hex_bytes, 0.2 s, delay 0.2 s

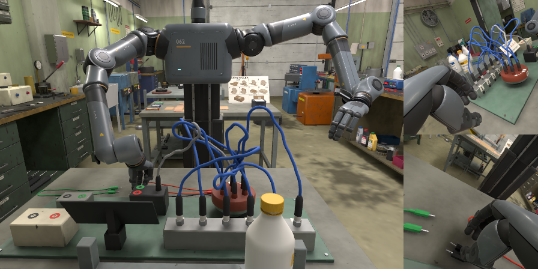R -232 445 873, -11 99 6, 24 -3 97, 21, tips 17 28 123, 25 65 124, 6 66 124, -13 40 67. L 428 251 831, -40 90 -14, 51 35 79, 24, tips 16 -27 124, 25 -67 125, 6 -67 125, -13 -41 66. Base. Camera 473, 0 28 96, 100 1 0

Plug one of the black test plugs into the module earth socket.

7FD84B8298137E4805C79800800800800800800800800800800800800800800800800800800C0F800800800800800800800800800800800800800800800
